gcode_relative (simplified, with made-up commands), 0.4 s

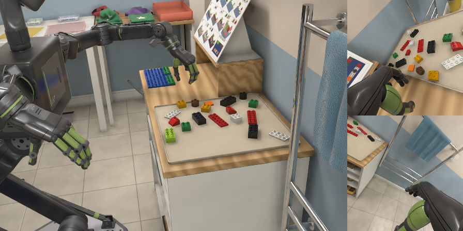R 241 -440 243, 0 0 -100, 100 0 0, 96, tips 15 -12 123, 21 106 124, 4 106 125, -13 107 122, -28 104 102. L 511 344 87, -1 0 -100, -87 50 1, 44, tips 15 -17 125, 23 -76 125, 6 -77 125, -10 -40 66, -21 -39 60. Base. Camera 521 -1093 679, -4 88 -47, 100 1 -6

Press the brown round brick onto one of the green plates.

T1 G91 G1 X0.6 Y-0.5 Z-0.3
T2 G91 G1 X26.8 Y-71.9 Z-19.3 A0.1 B-0.3 C-13.7 S46.1
